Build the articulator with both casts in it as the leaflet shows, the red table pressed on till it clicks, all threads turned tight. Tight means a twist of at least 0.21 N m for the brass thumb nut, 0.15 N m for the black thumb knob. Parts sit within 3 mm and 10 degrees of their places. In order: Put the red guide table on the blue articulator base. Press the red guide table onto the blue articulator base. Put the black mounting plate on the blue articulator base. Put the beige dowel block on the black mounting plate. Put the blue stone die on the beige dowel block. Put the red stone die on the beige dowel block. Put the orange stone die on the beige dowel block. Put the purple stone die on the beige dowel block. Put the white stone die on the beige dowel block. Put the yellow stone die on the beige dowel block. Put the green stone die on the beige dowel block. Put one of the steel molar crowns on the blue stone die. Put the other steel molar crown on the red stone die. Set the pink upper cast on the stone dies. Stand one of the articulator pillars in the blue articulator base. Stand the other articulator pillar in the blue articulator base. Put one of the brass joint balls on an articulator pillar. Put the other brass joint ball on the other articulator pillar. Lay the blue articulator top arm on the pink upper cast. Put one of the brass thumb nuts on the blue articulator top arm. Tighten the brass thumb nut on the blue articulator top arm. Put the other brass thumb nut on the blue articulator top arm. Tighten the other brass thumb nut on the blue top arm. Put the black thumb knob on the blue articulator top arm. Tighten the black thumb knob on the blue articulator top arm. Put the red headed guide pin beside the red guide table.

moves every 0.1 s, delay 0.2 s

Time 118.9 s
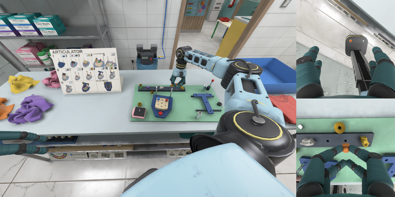C550 R552623386499599487600500498010t518488631i519514631m481507629r481495628e583559323 L414575264500600500584500554112t519566631i519434631m481434631r481566631e381534196 E467550

R498463496
R490463489500501499500
R480466479500503499500
R467477465499505498500
R457488455499507498500
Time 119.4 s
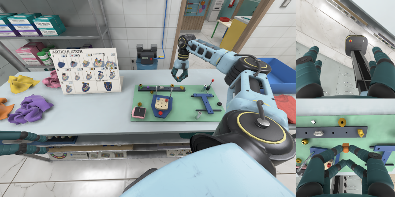C550 R549608383500599487600500496010t518488631i519514631m481507629r481495628e585555322 L414575264500600500584500554112t519566631i519434631m481434631r481566631e381533196 E467550

R451498448499508498500e504498498
R448502445499508498500e499498501
R448506444498508499500
R449511446498508499500
R458524456498507499500
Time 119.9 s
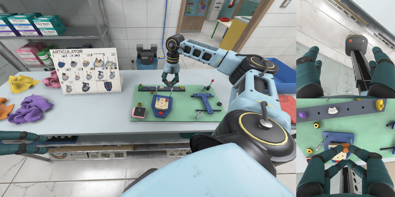C550 R528606363502599487599496486010t518488631i519514631m481507629r481495628e587554321 L414575264500600500584500554112t519566631i519434631m481434631r481566631e381533196 E467550

R469535467499505499500
R483537480499503500500
R492531490
R498519496
R500509498
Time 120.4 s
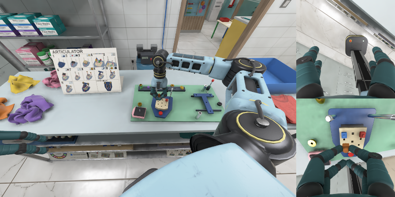C550 R516618350503599486598494479010t518488631i519514631m481507629r481495628e583558324 L414575264500600500584500554112t519566631i519434631m481434631r481566631e382533196 E467550

hold
hold
hold
R501502499501500502500
R501506498503500504500
R501508498503500504500
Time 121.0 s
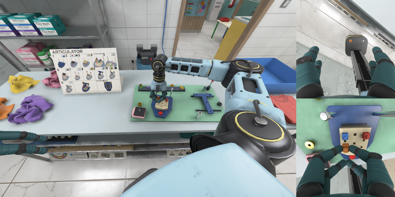C550 R516621350502599485598495479010t518488631i519514631m481507629r481495628e583559324 L414575264500600500584500554112t519566631i519434631m481434631r481566631e381533196 E467550

R501509498
R501508499
R500508499
hold
hold
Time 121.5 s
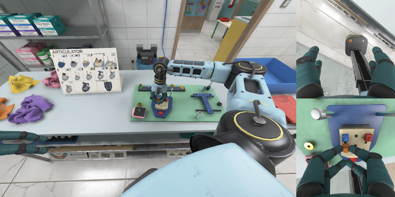C550 R516624350498599488598499479010t518488631i519514631m481507629r481495628e585559323 L414575264500600500584500554112t519566631i519434631m481434631r481566631e381533196 E467550

R501500499
hold
hold
hold
R500503499
R500506499
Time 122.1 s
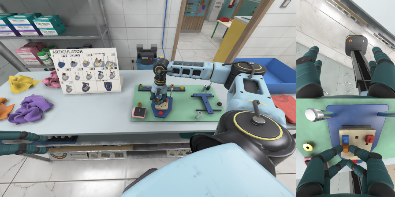C550 R516625350498599488598499479010t518488631i519514631m481507629r481495628e585560322 L414575264500600500584500554112t519566631i519434631m481434631r481566631e381533196 E467550

R500506499
hold
hold
hold
Rt500506498i500490496m500496498r500504498
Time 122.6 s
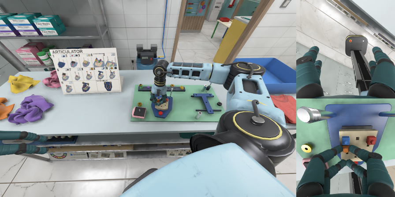C550 R516627350498599488598499479010t518488631i519514631m481507629r481495628e585560323 L414575264500600500584500554112t519566631i519434631m481434631r481566631e381533196 E467550

Rt500502499i500496499m500499499r500501499
Rt500499500i500501500m500501500r500499500
Rt500497500i500503500m500503500r500497500
Rt500495500i500505500m500505500r500495500
Rt500494500i500506500m500507501r500491502
Rt500496500i500503500m500507502r500490502
Ri500501500m500506502r500492502
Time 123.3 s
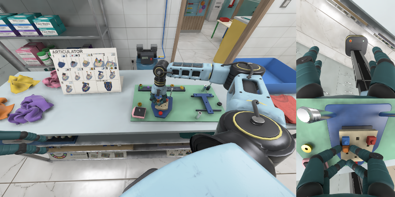C550 R516627350498599488598499479018t518484631i519517631m481511629r481491628e585560323 L414575264500600500584500554112t519566631i519434631m481434631r481566631e381533196 E467550

Rr500494501
R501494499m500503501
R501489499r500498501
R500484499
R500484499
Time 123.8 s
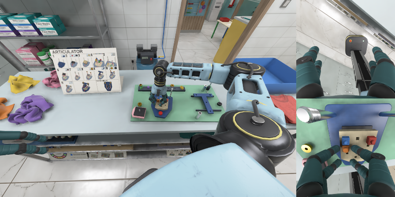C550 R516626350498599488598499478023t518481631i519520631m481518631r481482630e585560322 L414575264500600500584500554112t519566631i519434631m481434631r481566631e381533196 E467550

R500488499
hold
hold
hold
hold
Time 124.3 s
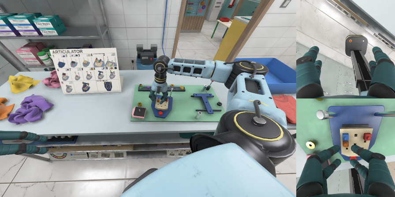C550 R516621350498599488598499479023t518481631i519519631m481518631r481481631e585559322 L414575264500600500584500554112t519566631i519434631m481434631r481566631e381533196 E467550

R500492499t500498500i500502500m500503500r500498500
R500483499
R500470500m500502500
R499462502
R495459513500498500500
R489463527499496500500
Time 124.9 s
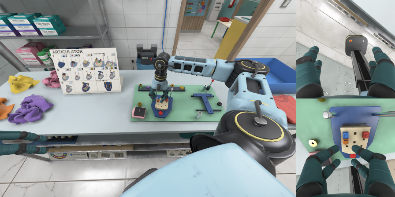C550 R516615350498599488598499479026t518479631i519521631m481521631r481479631e586557322 L414575264500600500584500554112t519566631i519434631m481434631r481566631e381533196 E467550

R482476543499493500500e464495520
R477490556499491501500e454496522
R475501563500490501500
R474508564500490501500
R478520555501492500500
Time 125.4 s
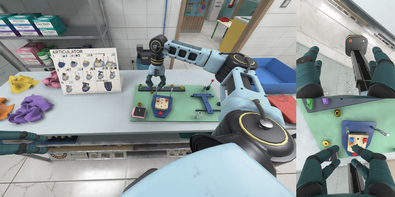C550 R510604366498599486599500487027t518479631i519521631m481521631r481479631e570555330 L414575264500600500584500554112t519566631i519434631m481434631r481566631e381533196 E467550

R482534543501494500500
R490545526502496500500
R495550513
R500544504
R501534501
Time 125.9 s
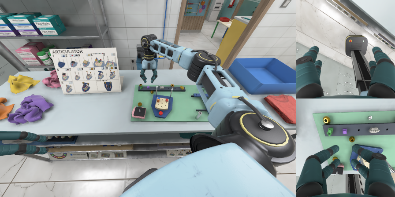C550 R502615386499599484600500497027t518479631i519521631m481521631r481479631e550559334 L414575264500600500584500554112t519566631i519434631m481434631r481566631e382533196 E467550

R501520499
hold
hold
hold
hold
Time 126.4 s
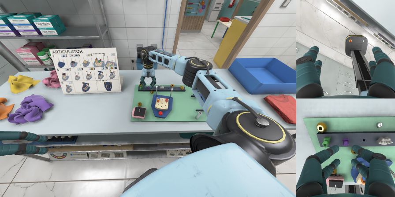C550 R502627386499599485600500497027t518479631i519521631m481521631r481479631e549563334 L414575264500600500584500554112t519566631i519434631m481434631r481566631e382533196 E467550

R501506499
R501512499500499500500
R501517499
R501517499
R501512499
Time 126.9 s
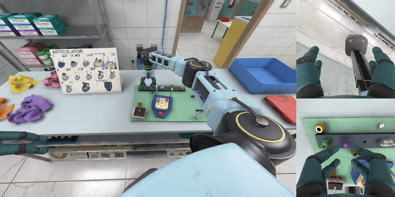C550 R502630387499599486600500498027t518479631i519521631m481521631r481479631e548564333 L414575264500600500584500554112t519566631i519434631m481434631r481566631e382533196 E467550

hold
R500501499501500500500
hold
hold
Rt500504500i500495500m500495500r500506500
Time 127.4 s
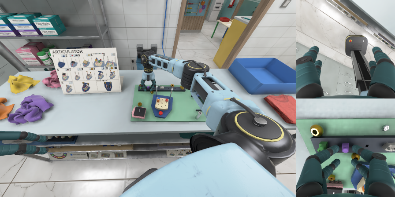C550 R502633387500599486600500498027t518479631i519521631m481521631r481479631e547566333 L414575264500600500584500554112t519566631i519434631m481434631r481566631e382533196 E467550

hold
Rt500504500i500495500m500495500
R501499498t500504500i500495500m500495500r500506500
Rt500504500i500495500m500495500r500506500
Rt500504500i500495500m500495500
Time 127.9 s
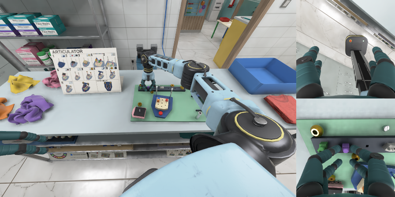C550 R502633387500599486600500498017t518483631i519516631m481516631r481485631e547566333 L414575264500600500584500554112t519566631i519434631m481434631r481566631e382533196 E467550

Rt500504500i500495500m500496500
Rt500502499i500496498m500497498r500504498
Rt500505498i500491496m500493497r500508496
Rt500508496i500486493m500489494r500512494
Rm500491496
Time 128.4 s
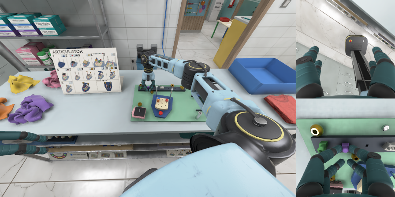C550 R502633387500599486600500498011t518486631i519513631m481510630r481492630e547566333 L414575264500600500584500554112t519566631i519434631m481434631r481566631e382533196 E467550

Rt500508497i500487495m500492497
Rt500508497
hold
hold
R500492499
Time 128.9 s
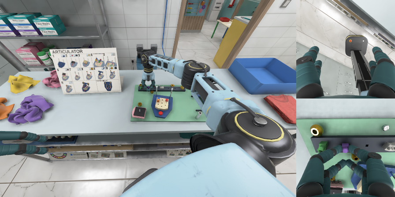C550 R502633387500599486600500498010t518486630i519513631m481507629r481495629e547566333 L414575264500600500584500554112t519566631i519434631m481434631r481566631e382533196 E467550

R500484499
R501475499
R501470498
R501467498
R500466498
R501466499
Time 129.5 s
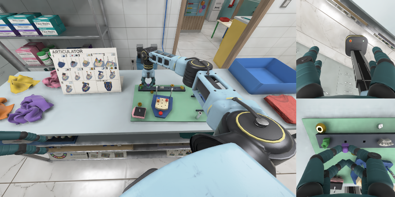C550 R502625387499599486600500498010t518486630i519513631m481507629r481495629e550562334 L414575264500600500584500554112t519566631i519434631m481434631r481566631e382533196 E467550

R502465497
R506463491499501500500
R511462483500502500500
R522468470500504501500
R531477457500506501500
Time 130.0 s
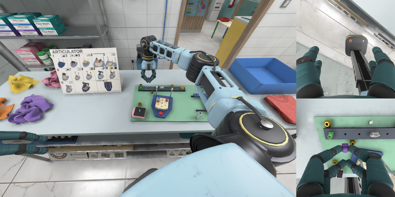C550 R503610385499599486600500497010t518486630i519512631m481507629r481495629e555556334 L414575264500600500584500554112t519566631i519434631m481434631r481566631e382533196 E467550

R538485447499508501500
R541490442498508501500
R542493440498508501500
R541496441498508501500
R536510447498507500500
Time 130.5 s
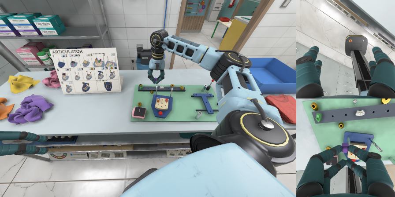C550 R516601366496599488599502488010t518486630i519512631m481507629r481495629e582555325 L414575264500600500584500554112t519566631i519434631m481434631r481566631e381533196 E467550

R530525457498506500500
R519540472
R509546485
R503541494
R501531498
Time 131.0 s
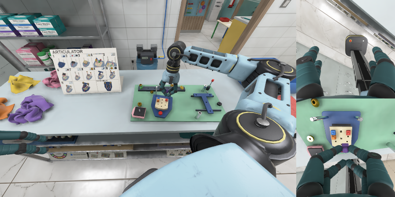C550 R528610348495599488598503479010t518486630i519512631m481507629r481495629e596555314 L414575264500600500584500554112t519566631i519434631m481434631r481566631e381533196 E467550

R501518498
hold
hold
hold
hold
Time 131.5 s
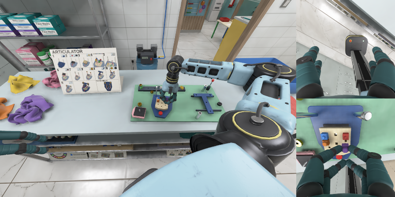C550 R529620347495599487598503479010t518486630i519512631m481507629r481495629e596556313 L414575264500600500584500554112t519566631i519434631m481434631r481566631e381533196 E467550

R499503500501500498500
R499506499502500496500
R499508499
R500509498
R500508499
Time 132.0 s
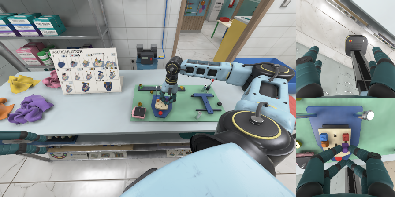C550 R529622347498599488598500479010t518486630i519512631m481507629r481495629e595556314 L414575264500600500584500554112t519566631i519434631m481434631r481566631e381533196 E467550

R500507499
R500504499
hold
hold
hold
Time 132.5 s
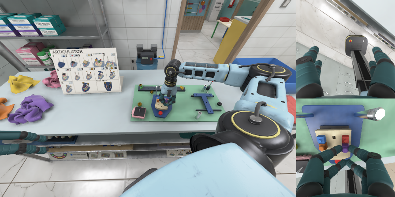C550 R529625347498599488598499479010t518486630i519513631m481507629r481495629e595557315 L414575264500600500584500554112t519566631i519434631m481434631r481566631e381533196 E467550

R500504499
R500507499
hold
R500503499
hold
hold
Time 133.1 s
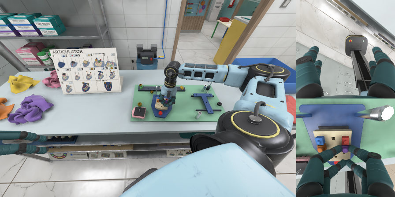C550 R529627347498599488598499479010t518486630i519513631m481507629r481495629e594557315 L414575264500600500584500554112t519566631i519434631m481434631r481566631e381533196 E467550

hold
Rt500504499i500493498m500496499r500504499
Rt499500500i500499500m500501500r500500501
Rt500498500i500502500m500502500r500498500
Rt500496500i500504500m500504500r500496500
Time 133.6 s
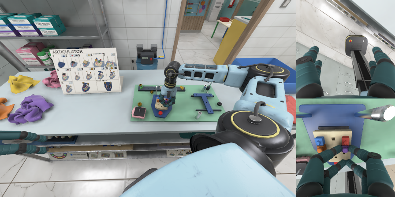C550 R529627347498599489598499479012t518486631i519513631m481508630r481494630e594557315 L414575264500600500584500554112t519566631i519434631m481434631r481566631e381533196 E467550

Rt500496500i500504500m500504500
Rt500497500r500497500
Rt500499500i500503500m500506501r500493501
Rm500506501r500492501
R501496499m500506501r500492501
R501491499r500495501
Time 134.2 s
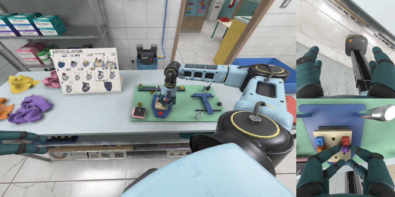C550 R529627347498599488598499479020t518481631i519518631m481513630r481488630e594557315 L414575264500600500584500554112t519566631i519434631m481434631r481566631e381533196 E467550

R500486499t500499501m500503501r500497501
R500484499
R500486499
Rr500499500
hold
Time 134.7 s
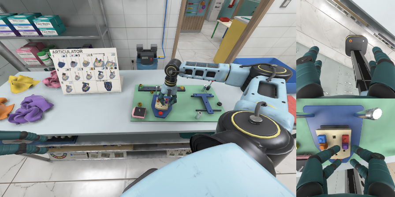C550 R529623347498599489598500479022t518481631i519519631m481518631r481482631e595556314 L414575264500600500584500554112t519566631i519434631m481434631r481566631e381533196 E467550

hold
hold
R500491499t500497500i500503500m500504500r500497500
R500481501499502500500
R498468509497509500500m500503500r500497500
R497462519494518501500
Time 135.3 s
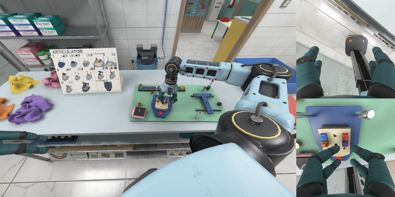C550 R529620347498599488598499479025t518479632i519520631m481520631r481480631e595556314 L414575264500600500584500554112t519566631i519434631m481434631r481566631e381533196 E467550

R494466534490532504500e486496514
R493477547487543507500e483497515
R492486555486551511500
R493491559487554513500
R495494559490555515500
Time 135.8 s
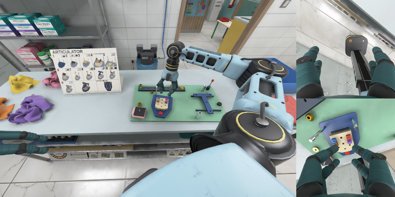C550 R526607360486597479582499442028t518478632i519522631m481522631r481478631e590555320 L414575264500600500584500554112t519566631i519434631m481434631r481566631e381534196 E467550

R497497558493554516500
R499509553496550516500
R499524546498544515500
R500539530500530510500
R501547516501516505500
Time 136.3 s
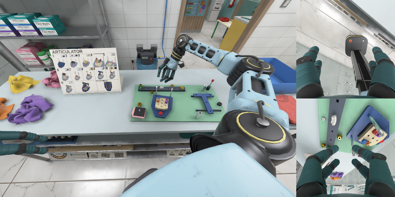C550 R524607385451587491518499402028t518477632i519522631m481522631r481478631e586557322 L414575264500600500584500554112t519566631i519434631m481434631r481566631e381533196 E467550

R501544505501507502500
R501534500
R501520498501501500500
R501509498
hold
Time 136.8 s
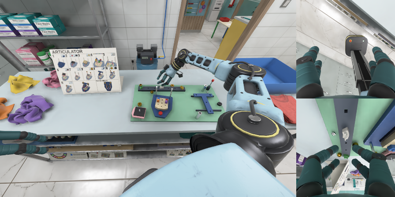C550 R524624391444583501497499400028t518477632i519522631m481522631r481478631e585562322 L414575264500600500584500554112t519566631i519434631m481434631r481566631e381533196 E467550

hold
hold
R500506499
R499512499
R499517498
R500517498
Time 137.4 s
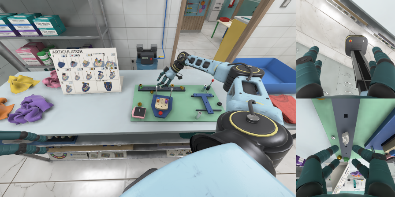C550 R524626391444583501497500400028t518477632i519522631m481522631r481478631e585563322 L414575264500600500584500554112t519566631i519434631m481434631r481566631e381533196 E467550

R500511499
hold
hold
hold
Rt500506500i500494500m500494500r500505500
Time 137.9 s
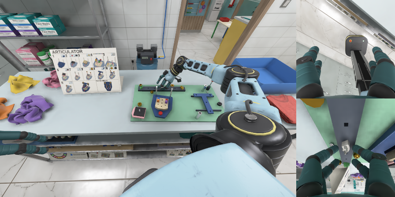C550 R524632391444583501497500400028t518477632i519522631m481522631r481478631e584564322 L414575264500600500584500554112t519566631i519434631m481434631r481566631e381533196 E467550

hold
Rt500506500r500505500
Rt500506500i500494500m500494500r500505500
Rt500506500i500494500m500494500r500505500
Rt500504500i500497500m500494500r500505500
Rt500501499i500499499r500505500
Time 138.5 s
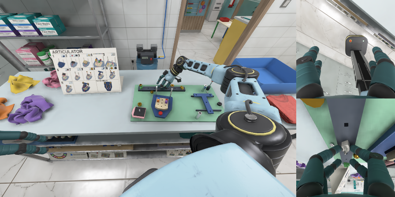C550 R524631391444583501497500400015t518485632i519516632m481515631r481484631e584564322 L414575264500600500584500554112t519566631i519434631m481434631r481566631e381533196 E467550

R500500498t500505498i500494498m500497499r500502499
Rt500508497i500489496m500493497r500506497
Rt500511496i500484494m500489495r500510495
Ri500483494m500490495
Ri500483493
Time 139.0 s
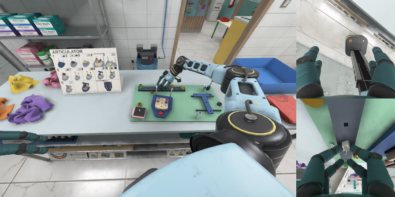C550 R524631391444583501497500400013t518487632i519516632m481508630r481490630e584564322 L414575264500600500584500554112t519566631i519434631m481434631r481566631e381533196 E467550

Ri500484494
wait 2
R500492499
R500484499
R500475499
R500469498
